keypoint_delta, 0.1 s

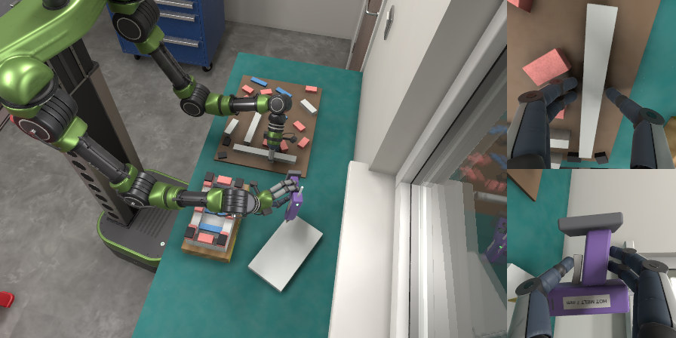R 138 1132 633, 88 16 44, 14 -99 7, 47, tips 0 -34 145, 12 32 147, -12 28 146. L 87 1274 885, 0 100 -1, -24 -1 -97, 42, tips 0 30 146, 12 -29 147, -12 -29 147. Base. Camera 1302, 1 84 54, 100 -1 0

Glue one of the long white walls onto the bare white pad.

R500502500503486501498515499t500507499i500496499m500496499 L500500500501499504499499496t500498500i500503500m500503500 B500500500
